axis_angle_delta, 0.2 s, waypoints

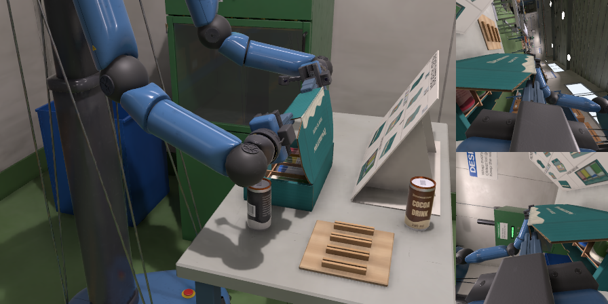R 478 -107 1054, 6 100 3, 32 0 -95, 2. L 480 98 1054, 6 -100 2, -32 0 95, 2. Base. Camera 725 -1092 1447, -33 85 -42, 94 35 -2

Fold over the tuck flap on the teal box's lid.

right position: 0.2 0.0 -0.6; rotation: -0.10 -0.98 0.16 9.7; gripper: 0.0
left position: 0.1 0.0 -0.7; rotation: 0.07 -0.97 -0.21 9.4; gripper: 0.0
base: 0.0 0.0 0.0
